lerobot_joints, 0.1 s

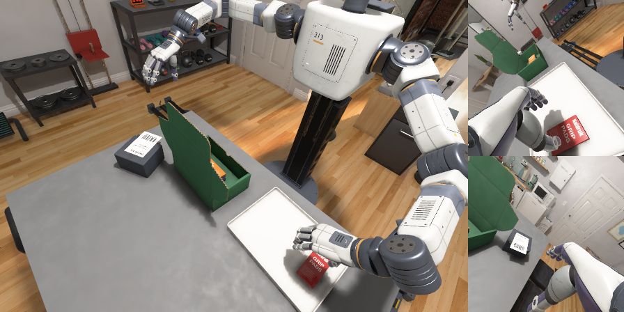R joints 62 86 -64 112 69 -40 25, 553 -401 212, 26 5 -97, 95 17 26, 96, tips 15 -12 123, 21 106 124, 4 106 125, -13 107 122, -28 104 102. L joints 61 47 -53 56 105 -88 -87, 596 357 86, 0 -3 -100, -2 100 -3, 70, tips 15 -4 125, 21 -89 126, 4 -89 126, -13 -90 122, -28 -91 108. Torso joints 706. Base. Camera 930 329 655, -51 -45 -73, -72 69 8
{"right_j1.pos": 62.5, "right_j2.pos": 86.4, "right_j3.pos": -63.6, "right_j4.pos": 112.3, "right_j5.pos": 69.2, "right_j6.pos": -40.0, "right_j7.pos": 24.5, "right_grip.pos": 100, "right_thumb_x.pos": 15.0, "right_thumb_y.pos": -12.1, "right_thumb_z.pos": 123.1, "right_index_x.pos": 21.1, "right_index_y.pos": 105.7, "right_index_z.pos": 124.2, "right_middle_x.pos": 4.0, "right_middle_y.pos": 106.4, "right_middle_z.pos": 125.3, "right_ring_x.pos": -12.5, "right_ring_y.pos": 106.8, "right_ring_z.pos": 121.6, "right_little_x.pos": -28.1, "right_little_y.pos": 104.4, "right_little_z.pos": 102.2, "left_j1.pos": 61.2, "left_j2.pos": 47.2, "left_j3.pos": -53.3, "left_j4.pos": 56.4, "left_j5.pos": 104.6, "left_j6.pos": -88.5, "left_j7.pos": -86.5, "left_grip.pos": 73, "left_thumb_x.pos": 15.2, "left_thumb_y.pos": -4.3, "left_thumb_z.pos": 124.5, "left_index_x.pos": 21.2, "left_index_y.pos": -89.2, "left_index_z.pos": 125.7, "left_middle_x.pos": 4.3, "left_middle_y.pos": -89.4, "left_middle_z.pos": 125.6, "left_ring_x.pos": -12.6, "left_ring_y.pos": -89.6, "left_ring_z.pos": 121.7, "left_little_x.pos": -28.0, "left_little_y.pos": -91.4, "left_little_z.pos": 108.5, "t1.pos": 705.7, "forward.pos": 0.0, "left.pos": 0.0, "turn_left.pos": 0.0}

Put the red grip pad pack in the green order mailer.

{"right_j1.pos": 62.5, "right_j2.pos": 86.5, "right_j3.pos": -63.6, "right_j4.pos": 112.3, "right_j5.pos": 69.3, "right_j6.pos": -40.0, "right_j7.pos": 24.4, "right_grip.pos": 100, "right_thumb_x.pos": 14.9, "right_thumb_y.pos": -12.0, "right_thumb_z.pos": 123.1, "right_index_x.pos": 21.1, "right_index_y.pos": 105.6, "right_index_z.pos": 124.3, "right_middle_x.pos": 3.9, "right_middle_y.pos": 106.3, "right_middle_z.pos": 125.3, "right_ring_x.pos": -12.6, "right_ring_y.pos": 106.7, "right_ring_z.pos": 121.6, "right_little_x.pos": -28.1, "right_little_y.pos": 104.3, "right_little_z.pos": 102.2, "left_j1.pos": 61.8, "left_j2.pos": 43.2, "left_j3.pos": -54.2, "left_j4.pos": 45.7, "left_j5.pos": 102.6, "left_j6.pos": -91.3, "left_j7.pos": -97.5, "left_grip.pos": 73, "left_thumb_x.pos": 15.2, "left_thumb_y.pos": -4.5, "left_thumb_z.pos": 124.5, "left_index_x.pos": 21.2, "left_index_y.pos": -89.1, "left_index_z.pos": 125.7, "left_middle_x.pos": 4.9, "left_middle_y.pos": -90.1, "left_middle_z.pos": 125.5, "left_ring_x.pos": -12.6, "left_ring_y.pos": -89.3, "left_ring_z.pos": 121.7, "left_little_x.pos": -27.9, "left_little_y.pos": -91.4, "left_little_z.pos": 108.5, "t1.pos": 705.6, "forward.pos": 0.0, "left.pos": 0.0, "turn_left.pos": 0.0}
